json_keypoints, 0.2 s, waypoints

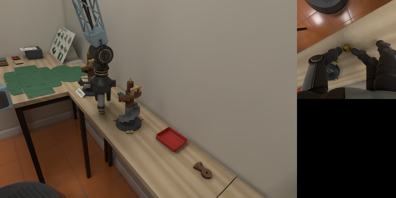R 509 -179 39, -1 2 -100, 73 68 1, 27, tips 0 -25 176, 30 95 176, 0 25 178, -30 95 176. Camera -22 -760 550, 74 44 -50, 55 -83 9
{"arm": {"points": [510.8, -182.0, 158.7, 492.2, -195.4, 38.6, 526.3, -163.3, 38.8], "thumb": [0.0, -25.2, 175.6], "index": [30.3, 95.3, 176.2], "middle": [0.0, 25.0, 177.9], "ring": [-30.3, 95.2, 176.0]}}

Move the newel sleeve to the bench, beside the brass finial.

{"arm": {"points": [510.8, -182.0, 195.5, 489.7, -197.5, 75.4, 528.9, -161.3, 75.7], "thumb": [0.0, -28.2, 175.6], "index": [30.3, 115.3, 164.2], "middle": [0.0, 25.9, 177.9], "ring": [-30.3, 115.2, 165.0]}}
